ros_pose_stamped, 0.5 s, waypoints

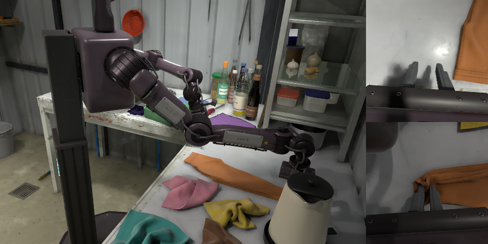R 573 -541 16, 0 0 -100, -60 80 0, 9. L 470 -93 68, 23 -29 -93, -77 -64 1, 34. Camera -192 -1083 676, 44 80 -42, 89 -46 5
right_pose: {position: {x: 0.5728, y: -0.5408, z: 0.0165}, orientation: {x: 0.315, y: -0.949, z: 0.002, w: 0.000}}
right_gripper: {position: 0.0094}
left_pose: {position: {x: 0.4702, y: -0.0935, z: 0.0684}, orientation: {x: 0.889, y: -0.417, z: 0.171, w: 0.085}}
left_gripper: {position: 0.0341}

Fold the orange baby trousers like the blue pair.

right_pose: {position: {x: 0.5702, y: -0.5371, z: 0.0138}, orientation: {x: 0.320, y: -0.947, z: 0.001, w: -0.001}}
right_gripper: {position: 0.0044}
left_pose: {position: {x: 0.4706, y: -0.0934, z: 0.0688}, orientation: {x: 0.888, y: -0.418, z: 0.175, w: 0.083}}
